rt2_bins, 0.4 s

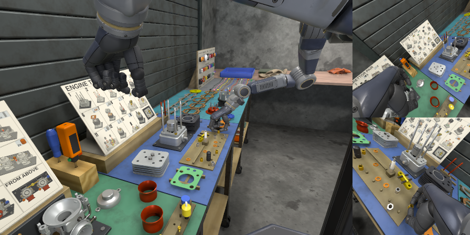R 421 -173 3, -6 16 -99, 94 34 0, 1, tips 17 35 106, 18 57 108, 7 44 67, -10 40 60, -21 40 54. L 460 438 356, -6 -17 -98, -94 34 0, 8, tips 17 -31 106, 18 -63 107, 7 -44 74, -10 -40 66, -22 -39 59. Base. Camera 231 735 457, 39 -84 -37, -91 -41 -4

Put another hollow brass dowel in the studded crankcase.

0 129 129 172 128 126 128 255 128 128 128 128 128 128 128 128 126 128 129 127 128 129 127 128 128 128 128 128 128 236 128 128 128 128 128 128 128 128 128 128 128 128 128 128 128 128 128 128
